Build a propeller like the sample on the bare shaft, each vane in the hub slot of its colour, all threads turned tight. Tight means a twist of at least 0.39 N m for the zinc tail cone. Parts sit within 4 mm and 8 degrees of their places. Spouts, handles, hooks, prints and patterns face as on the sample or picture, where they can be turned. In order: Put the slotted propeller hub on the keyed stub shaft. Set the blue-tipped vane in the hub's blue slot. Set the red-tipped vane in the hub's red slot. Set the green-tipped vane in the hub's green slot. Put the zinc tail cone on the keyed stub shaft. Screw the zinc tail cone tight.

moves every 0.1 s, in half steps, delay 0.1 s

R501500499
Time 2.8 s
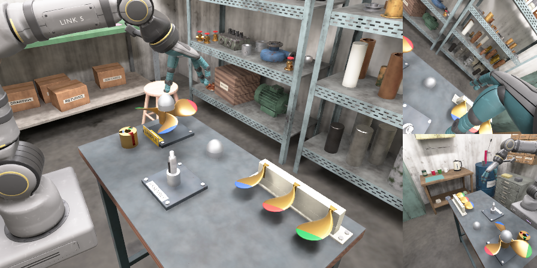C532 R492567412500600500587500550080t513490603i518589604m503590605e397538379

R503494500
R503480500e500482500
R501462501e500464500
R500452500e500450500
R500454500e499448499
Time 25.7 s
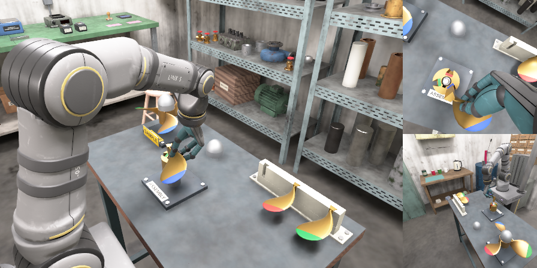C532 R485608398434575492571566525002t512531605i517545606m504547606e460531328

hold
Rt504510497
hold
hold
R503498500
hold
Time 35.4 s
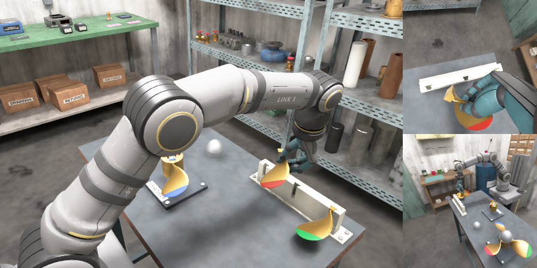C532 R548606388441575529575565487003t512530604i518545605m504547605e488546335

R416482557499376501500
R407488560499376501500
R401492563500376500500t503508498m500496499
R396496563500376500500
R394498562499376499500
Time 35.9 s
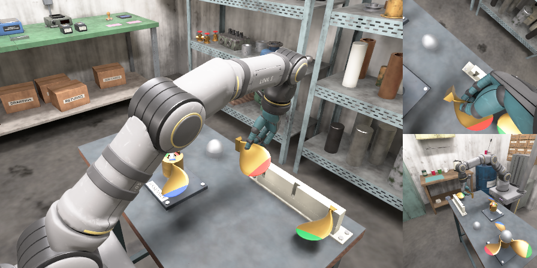C532 R528603399442575468555565552003t512530604i518545605m504547605e488549342

R393498560499376499500
R390498557499376499500
R389498556500374500500
R389498553500376500500
R397502547500384500500
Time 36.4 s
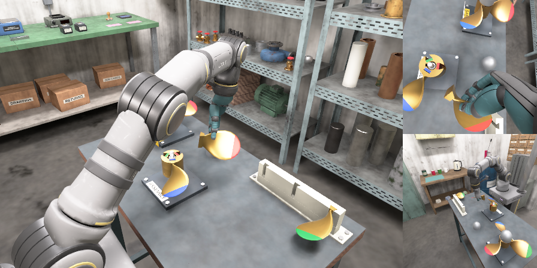C532 R506602412494575434489566575003t513530605i518545605m504547605e481551352

R410508540501398499500e470504524
R437518527501428499500
R463526514500456500500
R486526506
R496520501
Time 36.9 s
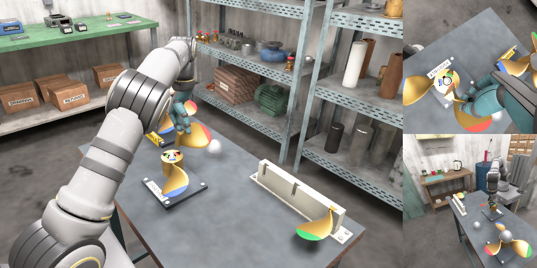C532 R490605421539574446444566551003t513530605i518545605m504547605e475552358

R500510500
hold
Rt503509497
hold
hold
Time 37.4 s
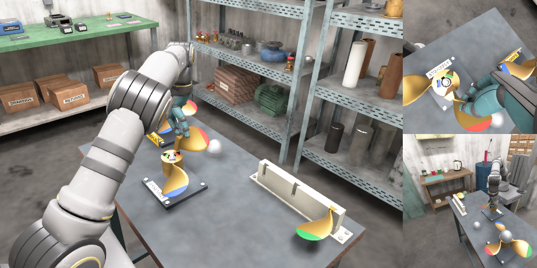C532 R489608421540574446443566549003t513530605i518545605m504547605e475552358

R501500499500498494500
R501500499499498490500
R499500499498498484500
R499500501497500480500
R496502501496498479500
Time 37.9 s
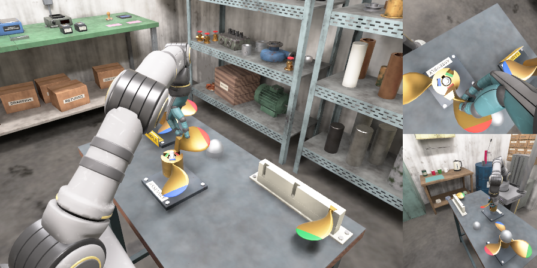C532 R489609421544572446446569548002t513531604i518545605m504547605e474552358

R497504503494498477500
R499506501496498482500
R500506500497500486500
R501508499
R501510499
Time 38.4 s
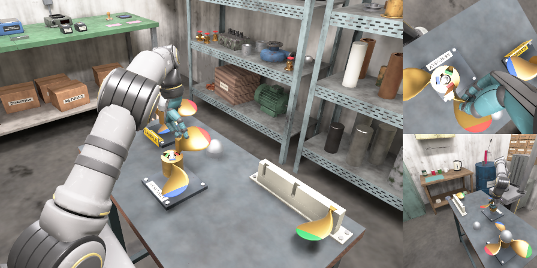C532 R489610422554563444456578545002t513531604i518545605m504547605e471552360

R501510499
R500508497
hold
hold
hold
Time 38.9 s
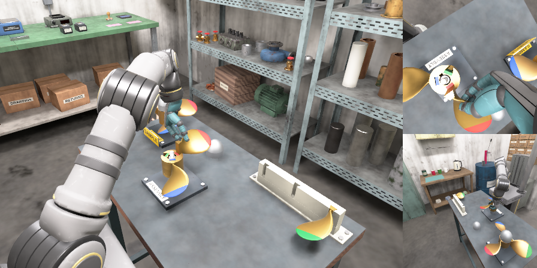C532 R489612422555562444457578545002t513531604i518545605m504547605e471552361

R500504500
R501514501
R501526501499498501500
R501532499497498503500
R501534499497498503500
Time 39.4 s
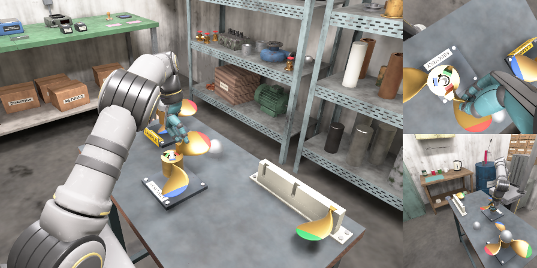C532 R489614422555562444457578545002t513531604i518545605m504547605e471553361

R501532499497498503500
R501524499497498503500
R500518497t502506498i500496499
R501508499t501502500i500499500m500499500
Rt500499500i500501500m500501500
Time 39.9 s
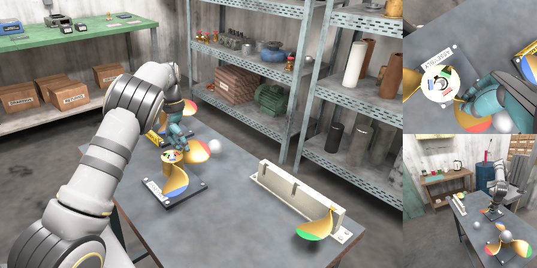C532 R489621422555562444454578542003t513531604i518545605m504547605e472555363

Rt500499500m500502500
Rt500499500i500502500m500502500
Rt500498500i500503500m500503500
Rt500495500i500507500m500506500
Rt500493500i500509500m500507500
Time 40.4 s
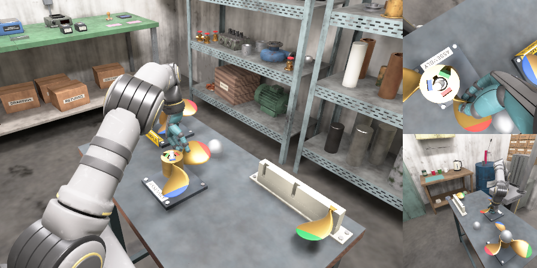C532 R489622422555562444454578542007t513528605i518547606m504549606e472556363

Rt500496500i500507500
hold
hold
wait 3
R496492504
R487484513
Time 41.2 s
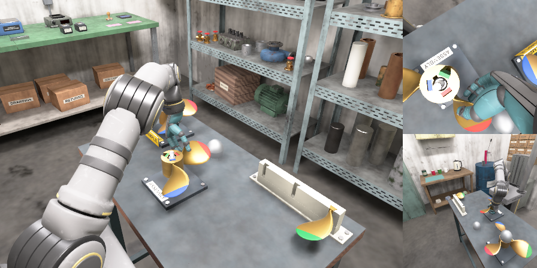C532 R489622422555562444454578542021t513523605i518556606m504556606e472556363

R476472524
R469460531
R471448530501504501500
R486440520500514503500t500499500
R523446491500536503500
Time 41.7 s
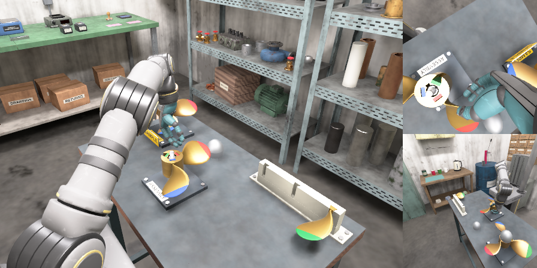C532 R484615427554562443455578542021t513523605i518556606m504556606e469558367

R561458464501560504500
R596474437501582504500
R613488423503596506500
R621498414506604506500
R625502410506608506500
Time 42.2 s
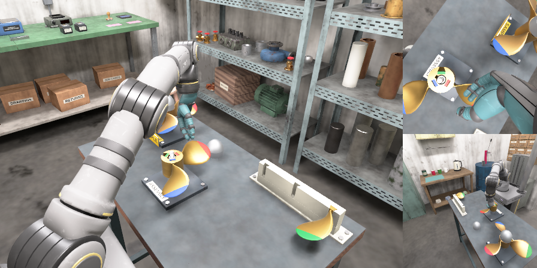C532 R496607419521564426476576560021t513522605i518556606m504556606e475557363

R628502407507610504500
R628502404506610503500
R625502404507608501500
R621502403508606500500
R619502402507606499500
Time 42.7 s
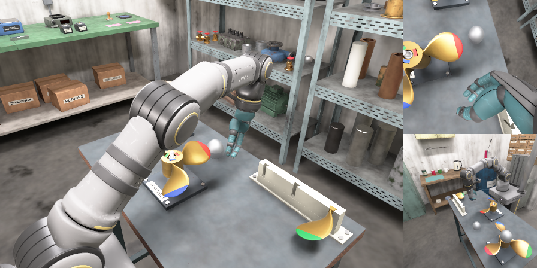C532 R519608401464567435523574564021t513522605i518556606m504556606e488553348

R618502400506606497500
R617502402507606496500
R614502402506604494500
R612502400506606494500e524500445
R612502400504608493500e522504449
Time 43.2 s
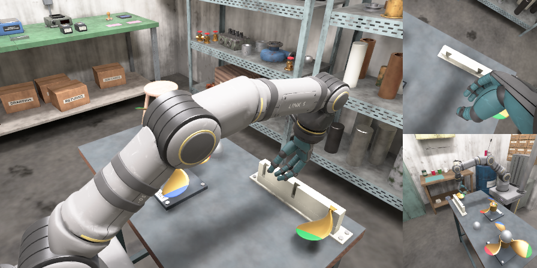C532 R544609381431571486565570530021t513522605i518556606m504556606e494552335

R612504400504608493500
R607506403501606493500
R593516414501594493500
R574530433500578494500
R545550463499550496500
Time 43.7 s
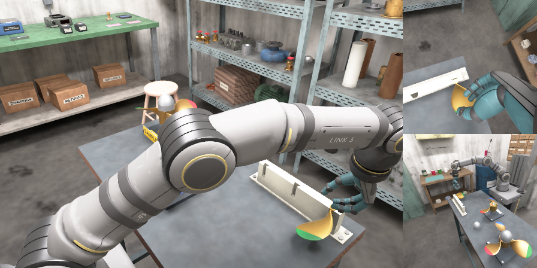C532 R571610359449573545568566468021t513522605i518556606m504556606e499554325

R517564491500528497500
R493568518
R480562531t500502500i500499500m499499500
R478550534t500506499i500496499m500498499
R479540530t500503500i500498500m500498500
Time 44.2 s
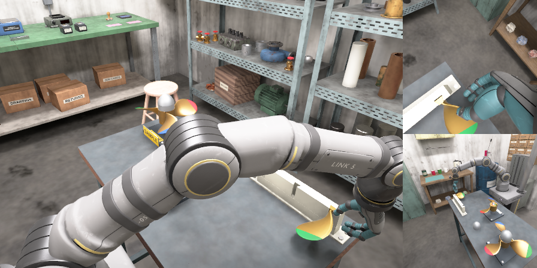C532 R575623357463574556560565453021t513522605i518556606m504556606e500555325

R485526521t500505499i500497499m500498499
R490516513t500499500i500500501m500499500
R496508507t500499500
Ri500501500
hold
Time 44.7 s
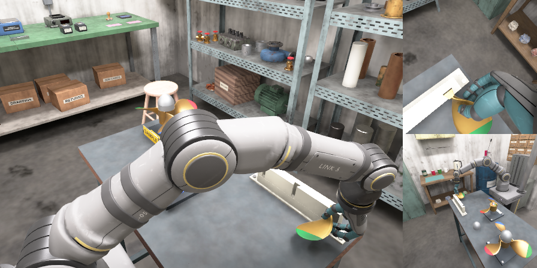C532 R572629362463574556560565453015t513526604i518554606m504554605e499555327

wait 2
Rt500503500i500498500m500498500
Rt500505500i500496500m500495500
Rt500505500
Rt500505500i500496500m500495500
Rt500500499i500496500m500495500
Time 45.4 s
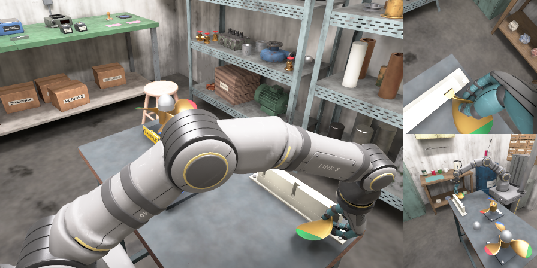C532 R572629362463574556560565453008t513529605i518550605m504549605e499555327

Rt500499500i500496500m500495500
Ri500495500m500495500
Ri500495500m500500499
Rt500501500m500499499
Rt500506499i499498499m500498499
